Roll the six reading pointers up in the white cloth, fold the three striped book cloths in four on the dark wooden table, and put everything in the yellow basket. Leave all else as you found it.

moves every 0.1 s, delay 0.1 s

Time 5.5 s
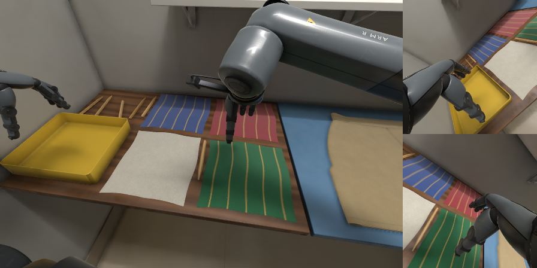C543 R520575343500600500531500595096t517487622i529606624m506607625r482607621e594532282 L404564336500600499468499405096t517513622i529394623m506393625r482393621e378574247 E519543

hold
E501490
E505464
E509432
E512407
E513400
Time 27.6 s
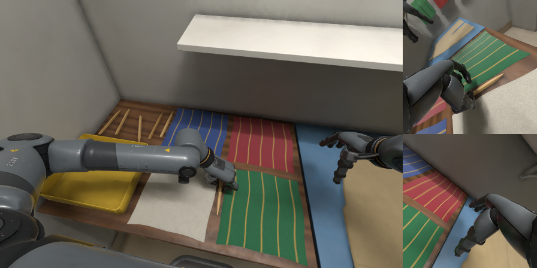C550 R591610319500600500519500598096t517487622i529606623m506607625r482607621e624527222 L515650318500600500402500517010t517472607i526436608m506456574r487460567e407582303 E511550

L501504503i500499500
L500501501
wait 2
L500500500
L500501500
L500503500
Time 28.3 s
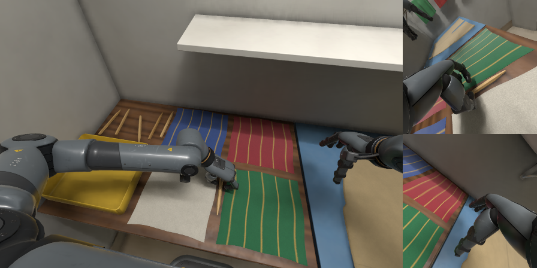C550 R591610319500600500519500598096t517487622i529606623m506607625r482607621e624527222 L515652320500600500402500517011t517473607i526434609m506456575r487460567e408583304 E511550

L500504500
L500503500
L500503500
L500503500
L500503500
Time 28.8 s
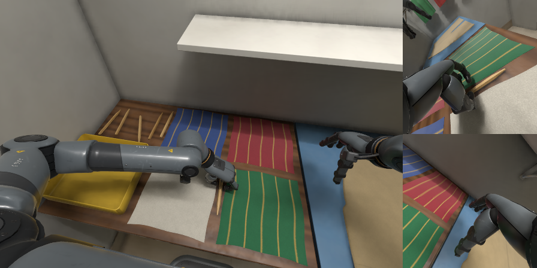C550 R591610319500600500519500598096t517487622i529606623m506607625r482607621e624527222 L515654320500600500402500517011t517473607i526434609m506456575r487460567e409583304 E511550

L500503500
L500503500
L500503500
L500503500
L500503500
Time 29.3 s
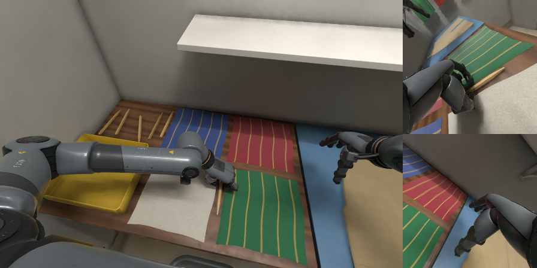C550 R591610319500600500519500598096t517487622i529606623m506607625r482607621e624527222 L515655320500600500402500517011t517473607i526434609m506456575r487460567e409584303 E511550

L500503500
L500503500
L500503500
L500503500
L500503500
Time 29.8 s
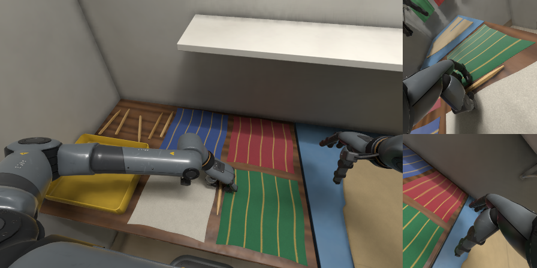C550 R591610319500600500519500598096t517487622i529606623m506607625r482607621e624527222 L515657320500600500402500517011t517473607i526434609m506456575r487460567e409585303 E511550

L500503500500499500500
L500504500
L500504500
L500500500
hold
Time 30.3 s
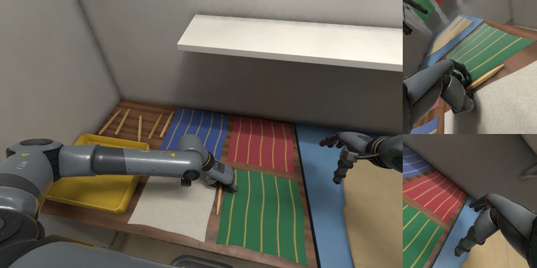C550 R591610319500600500519500598096t517487622i529606623m506607625r482607621e624527222 L515658320500600500401500517011t518473607i526434609m506456575r487460567e410586303 E511550

L500500500
hold
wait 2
L499499500t499500501
L498498500t500498500i500502500
Lt500495500i500505500
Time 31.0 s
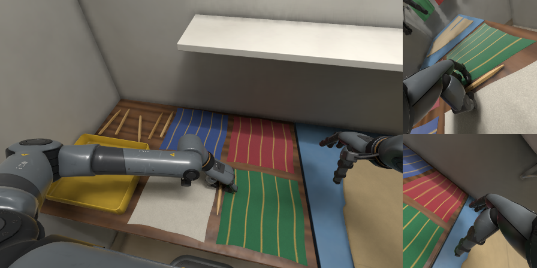C550 R591610319500600500519500598096t517487622i529606623m506607625r482607621e624527222 L515658320500600500401500517011t517473607i526434609m506456575r487460567e409586303 E511550

hold
Li500505500
Li500505500
Lt500499500i500505500
Lt500499500i500505500
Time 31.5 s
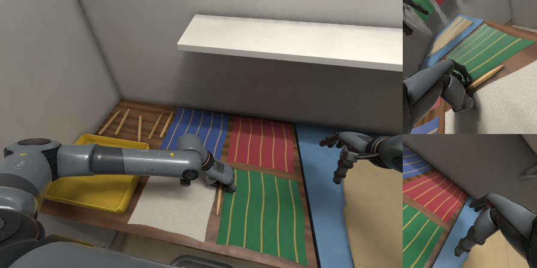C550 R591610319500600500519500598096t517487622i529606623m506607625r482607621e624527222 L515658320500600500401500517003t518468607i525441609m506456575r487460567e409585303 E511550

Lt500497500i500505500
Lt500500499i500501499
Lt500497498i500502498m500500498r500500498
Lm500500497r500500497
Lt501495499i500504499
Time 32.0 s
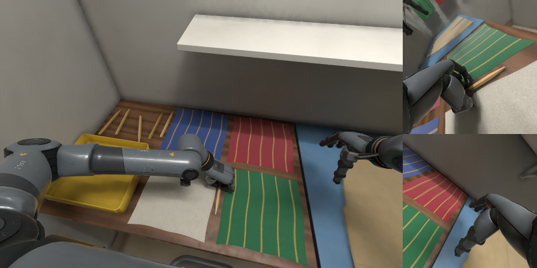C550 R591610319500600500519500598096t517487622i529606623m506607625r482607621e624527222 L515658320500600500401500517001t517468607i525445608m506456575r487460567e409585303 E511550

Lm500500497r500500497
Li500504498m500500497r500500497
Lt501495498m500500497r500500497
Lm500500497r500500497
Li500504498m500500497r500500497
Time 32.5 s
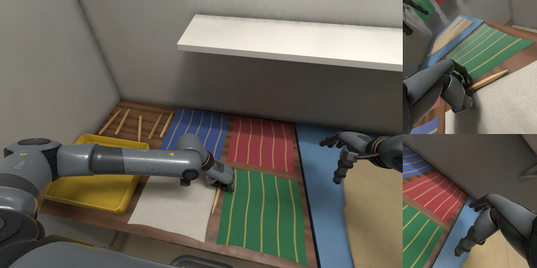C550 R591610319500600500519500598096t517487622i529606623m506607625r482607621e624527222 L515658320500600500401500517000t517467607i525445609m506456569r487460561e409585303 E511550

hold
L500498500m500500497r500499498
L500496500
L500494500
L500492500m500499498r500499499
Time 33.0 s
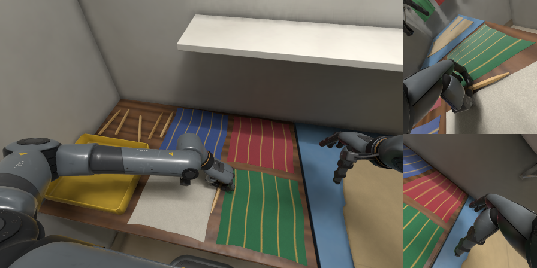C550 R591610319500600500519500598096t517487622i529606623m506607625r482607621e624527222 L515657320500600500401500517000t517466607i525445609m506456565r487459558e409585303 E511550

L500490500
L500490500
L500492499t501496499r500499499
L500493499
hold
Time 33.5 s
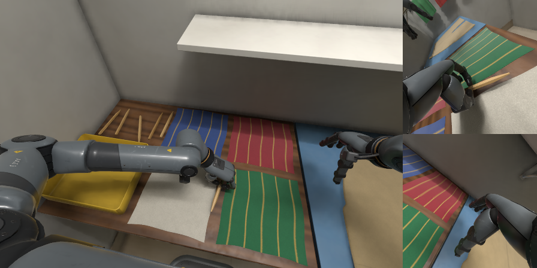C550 R591610319500600500519500598096t517487622i529606623m506607625r482607621e624527222 L515652320500600500401500517000t517466607i525445609m506455564r486458557e408583303 E511550

hold
hold
L499499501500499500500
L498499501500498500500
L497499501500496500500
L496498502500495500500
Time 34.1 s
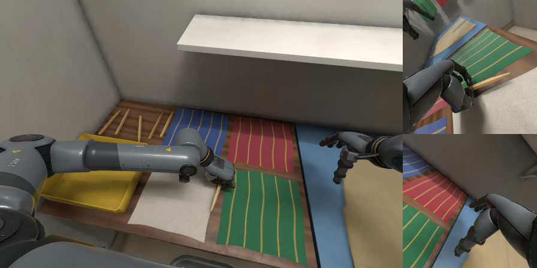C550 R591610319500600500519500598096t517487622i529606623m506607625r482607621e624527222 L514651320500600500401500515000t517466607i525445609m506455563r486457557e407583303 E511550

L495498502500493500500
L494498502500491500500
L493498503500490500500
L492498503500489500500
L491497504500487500500
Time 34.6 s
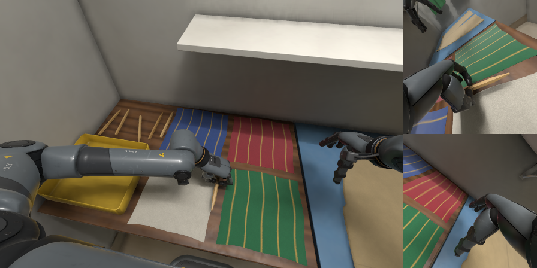C550 R591610319500600500519500598096t517487622i529606623m506607625r482607621e624527222 L511650321500600500400500501000t517466607i525445609m506455563r486457557e403584299 E511550

L489497504500486500500
L489498504500485500500i500505497
L489499504500485500500
L489498504500485500500
L489499504500485500500
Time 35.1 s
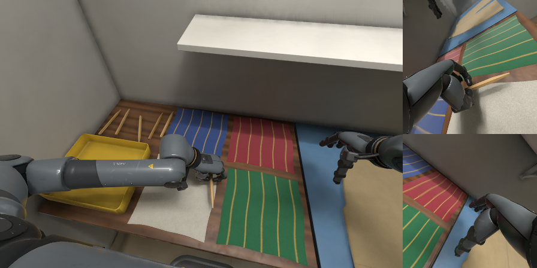C550 R591610319500600500519500598096t517487622i529606623m506607625r482607621e624527222 L506649323500600500403500474000t517466607i525445609m506455563r486457557e398586292 E511550

L489499504500485500500
L489499503500485500500
L488499504500485500500
L489500504500485500500
L489500503500485501500
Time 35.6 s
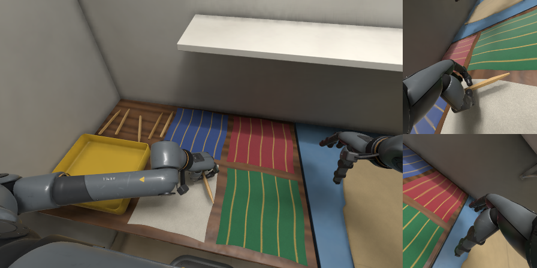C550 R591610319500600500519500598096t517487622i529606623m506607625r482607621e624527222 L500648325501600500415501448000t517466607i525445609m506455563r486457557e394590283 E511550

L489500502500484500500
L488500502500485500500
L488500503500485500500e498505489
L488501503500485501500
L487501503500485501500
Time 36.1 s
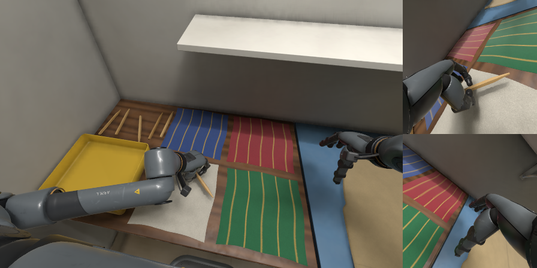C550 R591610319500600500519500598096t517487622i529606623m506607625r482607621e624527222 L494648326501600500433500426000t517466607i525445609m506455563r486457557e393594275 E511550

L487501503500485500500
L488502503500485500500
L488502503500485500500
L487503502499485500500
L488504502499485501500
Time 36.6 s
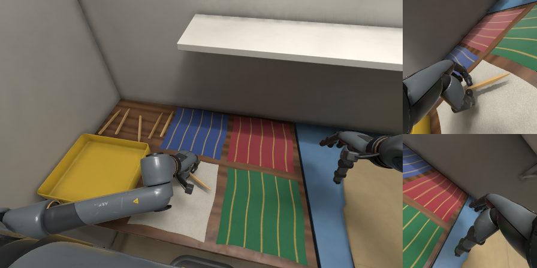C550 R591610319500600500519500598096t517487622i529606623m506607625r482607621e624527222 L487649328501600500457501410000t517466607i525445609m506455563r486457557e393598268 E511550

L488503503500485501500
L488504503500485500500
L490504502500485500500
L491505502500486501500
L492504502500488500500
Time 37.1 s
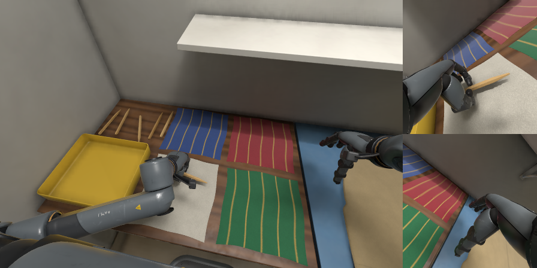C550 R591610319500600500519500598096t517487622i529606623m506607625r482607621e624527222 L480651329501600500484500401000t517466607i525445609m506455563r486457557e396602262 E511550

L494504501500490500500e504503497
L495505501500492501500
L496508501500495501500
L497511500500497500500
L498510500500498500500
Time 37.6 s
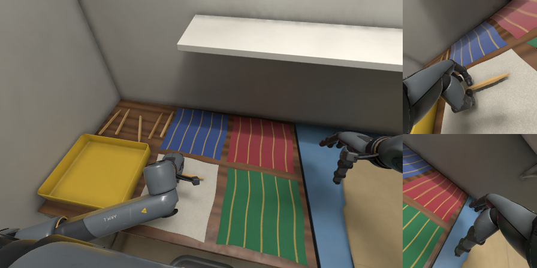C550 R591611319500600500519500598096t517487622i529606623m506607625r482607621e624527222 L477654330500600500501500400000t517466607i525445609m506455563r486457557e398605260 E511550

L499507500500498500500
hold
Lt502497499i499506496
L500500500
hold
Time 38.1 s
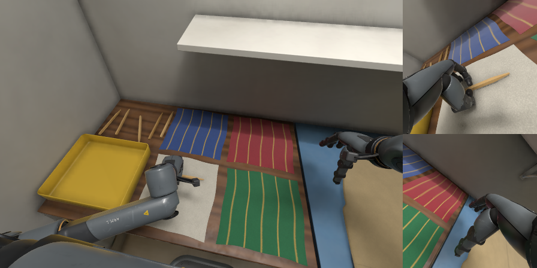C550 R591611319500600500519500598096t517487622i529606623m506607625r482607621e624527222 L477657330500600500504500400000t517466607i525445609m506455563r486457557e399606259 E511550

Li500504497
Lt500499499i500501499
Lt499500500i500499500
Lt500501500i500498500
Lt500502500i500498500
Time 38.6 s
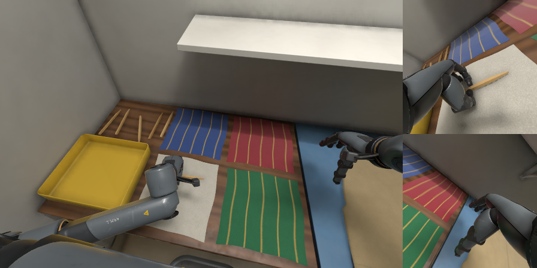C550 R591610319500600500519500598096t517487622i529606623m506607625r482607621e624527222 L477657330500600500504500400001t517467607i525445609m506455563r486457557e399606259 E511550

Lt500503500i500497500
Lt500506500i501493500m500501503r500501503
Li501492500m500500506r500501505
Lt500503500m500500506r500501505
Lm500500506r500501506
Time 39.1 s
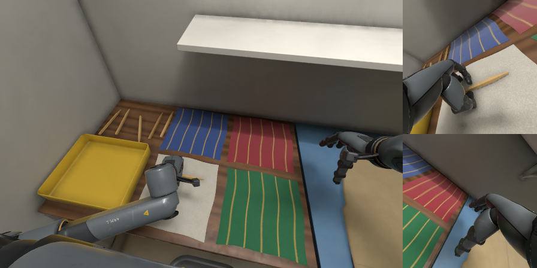C550 R591610319500600500519500598096t517487622i529606623m506607625r482607621e624527222 L477657330500600500504500400009t517472607i525438609m506456566r487458559e399606259 E511550

Lm500500505r500501505
Lm500501505r500501504
hold
hold
L500495500r500500501
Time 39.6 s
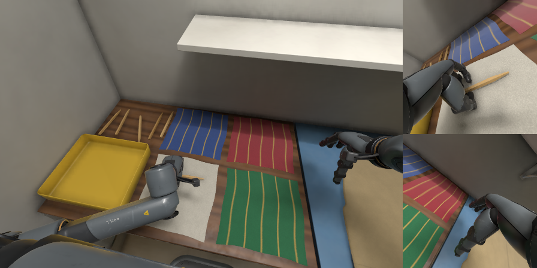C550 R591611319500600500519500598096t517487622i529606623m506607625r482607621e624527222 L477657330500600500504500400011t517473607i526435609m506456574r487460566e399606259 E511550

L499489500
L499484501500498500500
L499481503500496500500
L500482506500496500500
L500483509500496500500
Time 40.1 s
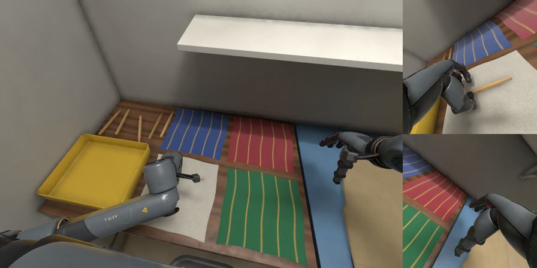C550 R591610319500600500519500598096t517487622i529606623m506607625r482607621e624527222 L476651330500600500507500400011t517473607i526435609m506457575r487460567e399606260 E511550

L499487510500496500500
L500490508500497500500
L500495505
hold
L500500500
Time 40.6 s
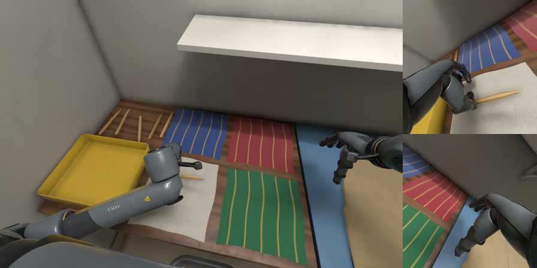C550 R591611319500600500519500598096t517487622i529606623m506607625r482607621e624527222 L476644335500600500512500401011t517473607i526435609m506457575r487460567e402607263 E511550

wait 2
Lt500502504i500496506m500500504
Lt500513512i501483514m500494522
Lt500527516i503469515m500471543
Lt500533510i503468508m500448543
Lt500527503i502476501m500447527
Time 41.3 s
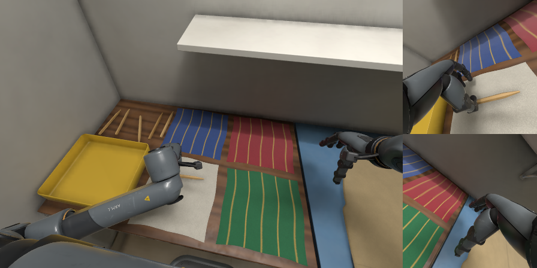C550 R591610319500600500519500598096t517487622i529606623m506607625r482607621e624527222 L476645335500600500512500401034t517485619i527417623m506451598r487460567e402607263 E511550

Lm500462508
Lt500507499m500481500
hold
Li500501501m500499500
L500499501500499500500t500495502i499506501m500507500
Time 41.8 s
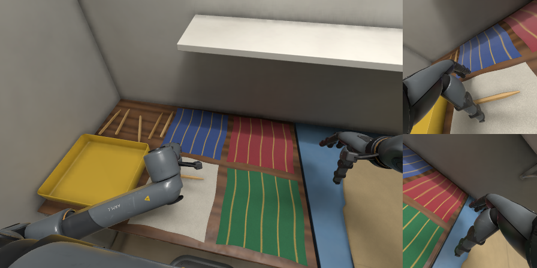C550 R591610319500600500519500598096t517487622i529606623m506607625r482607621e624527222 L476645335500600500512500401096t517512622i529395624m506394625r487460567e402607263 E511550

L500499504500498500500t500489502i499511501m500512500
L500498507500496500500i499513501m500512500
L499497510499494500500t500489500i499511500m500512500e506503510
L499496513499492500500t500490500i499510500m500512500
L499495516500491500500t500490500i499509500m500512500
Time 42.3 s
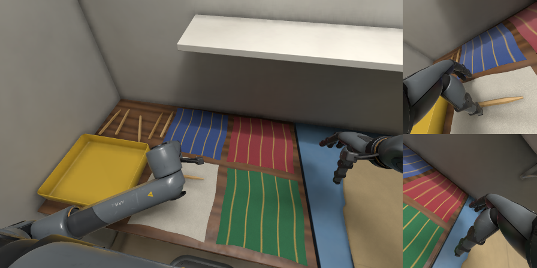C550 R591610319500600500519500598096t517487622i529606623m506607625r482607621e624527222 L476644337500600500518500402076t517501624i528409625m506407625r487460567e404608266 E511550

L498495519500489500500t500489500i499510500m500512500
L497495521500487500500t500490500i499511500m500512500
L497495523500486500500t500491500i499511500m500512500
L497496524500486501500t500491500i499511500m500511500
L496497524500486501500t500491500m500505500
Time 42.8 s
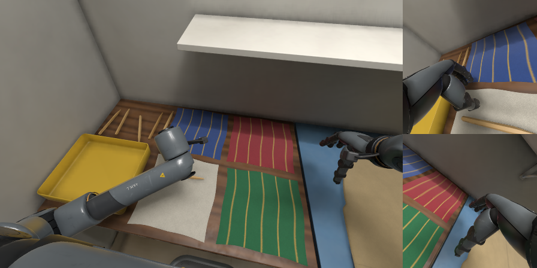C550 R591610319500600500519500598096t517487622i529606623m506607625r482607621e624527222 L475641348501600500539500408044t517486624i526425625m506426625r487460567e412611273 E511550

L495497524500486500500t500490500m500503500
L494498523500486500500t500497499i500504499m500503499r500500499
L494499523500486500500t500499500i500501500m500501500r500501500
L494499524500486500500t500499500i500501500m500501500r500501500e515496518
L493500524500486500500t500497500i500499500m500499500r500500501
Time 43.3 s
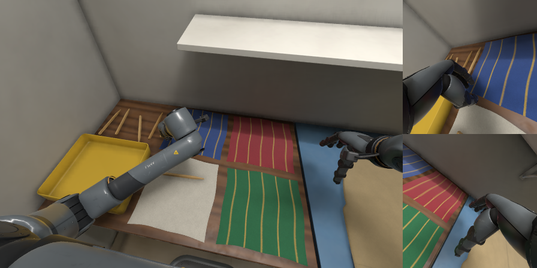C550 R591610319500600500519500598096t517487622i529606623m506607625r482607621e624527222 L472639361500600500562500422026t517476624i525434625m506434624r487460566e423612282 E511550

L492500524500487500500r500499500
L493501523500487500500
L492502523500487500500
L491503523500487500500
L489504523500487501500
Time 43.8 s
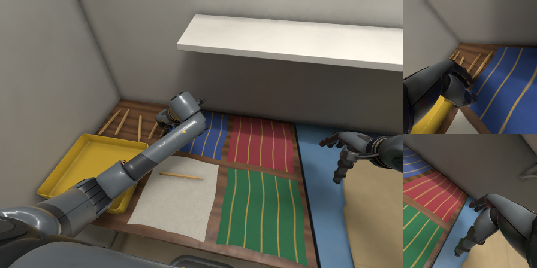C550 R591610319500600500519500598096t517487622i529606623m506607625r482607621e624527222 L468640374500600499580499440024t517474624i525433625m506433624r487459567e431609291 E511550

L489506523500487500500
L488507523500487500500
L488508523500487500500
L488508521501488500500
L489507519501490500500
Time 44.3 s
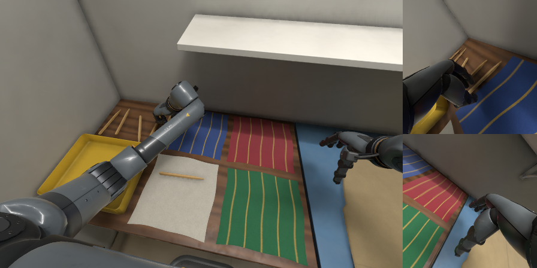C550 R591610319500600500519500598096t517487622i529606623m506607625r482607621e624527222 L461643387500600499592500462024t517474624i525433625m506433624r487459567e439604299 E511550

L490507516500492500500
L492506513500493500500
L494504509500494500500
L496503507501496500500
L497501504501498500500
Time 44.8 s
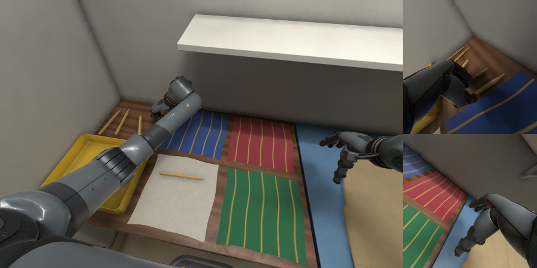C550 R591610319500600500519500598096t517487622i529606623m506607625r482607621e624527222 L456646395500600499597500477024t517474624i525433625m506433624r487459567e445599306 E511550

hold
L499500500
hold
hold
L500502499
L500505499
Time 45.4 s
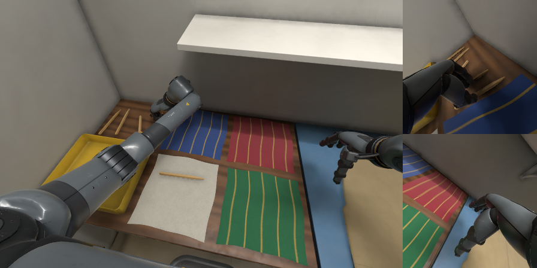C550 R591610319500600500519500598096t517487622i529606623m506607625r482607621e624527222 L455647396500600500598500479024t517474624i525433625m506433624r487459567e446598306 E511550

L500508498
L499510498
L499510498500500501500
L499508498
L500505498
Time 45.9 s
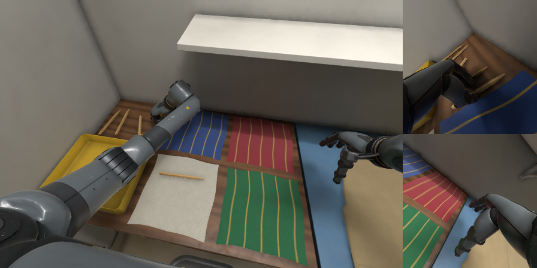C550 R591610319500600500519500598096t517487622i529606623m506607625r482607621e624527222 L455651395500600500598500479024t517474624i525433625m506433624r487459567e446599305 E511550

L500502499
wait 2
Lm500500501
L500503500
L500504500500500499500
L500500500500500500500
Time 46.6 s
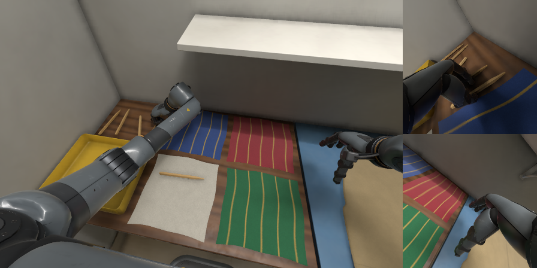C550 R591610319500600500519500598096t517487622i529606623m506607625r482607621e624527222 L455652395499600500598501479024t517474624i525433625m506433625r487459567e446599305 E511550

hold
L500500501500500499500
L500500500
hold
hold
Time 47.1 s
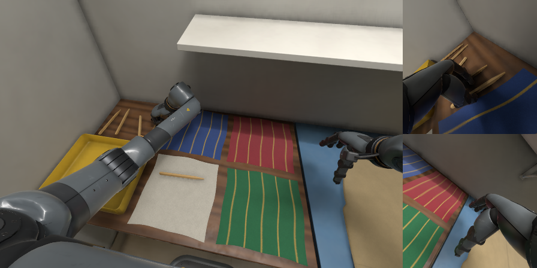C550 R591610319500600500519500598096t517487622i529606623m506607625r482607621e624527222 L455652395499600500598501479024t517474624i525433625m506433625r487459567e446599305 E511550

hold
L500500500t500497500i500503500m500504500
Lt500495500i500505500m500506500
hold
Lt500496500i499505500m500506500
Lt500496500i500505500m500506500
L500499500t500496500i499505500m500506500
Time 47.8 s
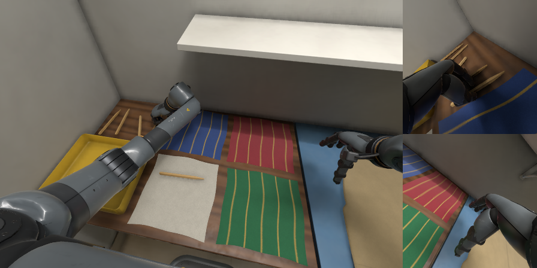C550 R591610319500600500519500598096t517487622i529606623m506607625r482607621e624527222 L455652394499600500598501479014t517469624i525438625m506439625r487459567e446600305 E511550

Lt500496500i499506500m500506499
Lt500501500i499506500m500501499
Lt500501500i499506500
Lt500495499i500502499m500503499
Lt501490497i500501498m500505498r500500498
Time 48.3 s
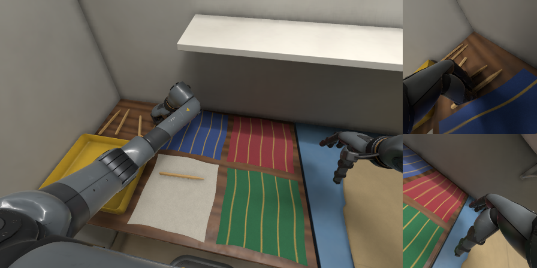C550 R591610319500600500519500598096t517487622i529606623m506607625r482607621e624527222 L455652395499600500598501479007t517468624i524445626m506444625r487459567e446600305 E511550

Lt501489497r500500497
Li500503499m500504499
Lt501493498r500500497
Lr500500497
hold
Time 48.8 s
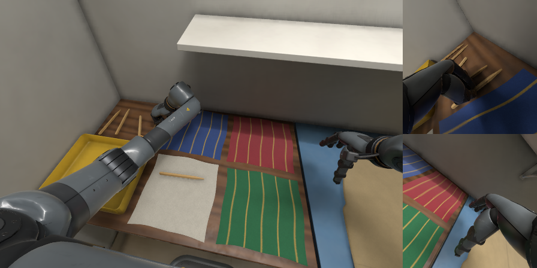C550 R591610319500600500519500598096t517487622i529606623m506607625r482607621e624527222 L455652395499600500598501479002t517464623i524445625m506446625r487459564e446599305 E511550

hold
L500500500
L500498500
L500494500
L500491500
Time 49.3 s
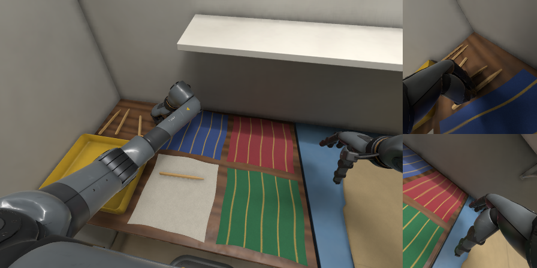C550 R591610319500600500519500598096t517487622i529606623m506607625r482607621e624527222 L455651395499600500598501479000t517462623i524446624m506448624r487459561e446599305 E511550

L499491500i500502499r500499499
L499491500t500496499m500501499r500499498
L500491500t500495499i500503499m500502499
L500494500t500495499m500502499r500499498
Lt499503502i500501501m500499502r500501507
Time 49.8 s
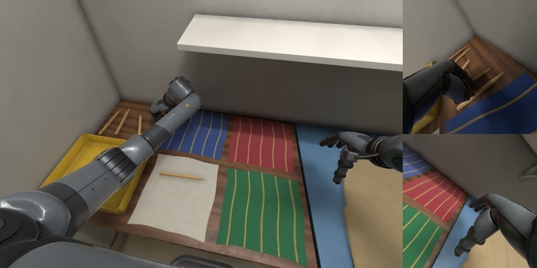C550 R591610319500600500519500598096t517487622i529606623m506607625r482607621e624527222 L455646394499600500598501479000t517459622i524447624m506450623r487458559e445599305 E511550

Lt500500501i500502500m500499501
Lt500506501i501494500m500491501r500500506
Lt500510500i501487500m500486500r500500502
L500501500500499500500i501488500
hold
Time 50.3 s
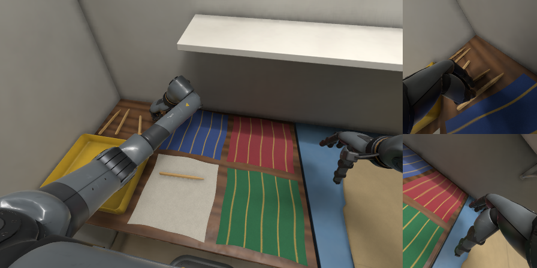C550 R591610319500600500519500598096t517487622i529606623m506607625r482607621e624527222 L455646395499600500598501479010t517466623i525440625m506440624r487459566e445599305 E511550

L499502500500499500500i500498500
L499502500500498500500
L500502500
L500502500500499500500
L499503499500498500500
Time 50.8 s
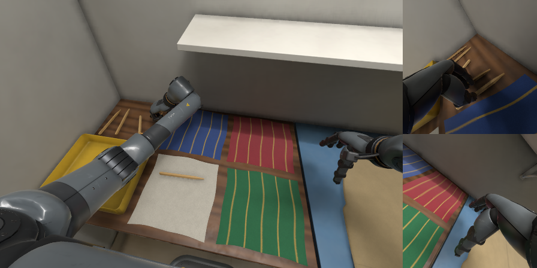C550 R591610319500600500519500598096t517487622i529606623m506607625r482607621e624527222 L455647395499600500598501481019t517470623i525435625m506435625r487459566e446599306 E511550

L500503500
L500503500500498499500
L500504500
L500504499500499500500
L500503499
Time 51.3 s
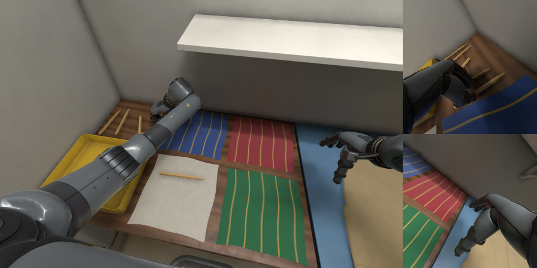C550 R591610319500600500519500598096t517487622i529606623m506607625r482607621e624527222 L455649395500600500599500485019t517470623i525435625m506435625r487459566e447598306 E511550

L500504500
L500505500
L500504500
hold
L500501500
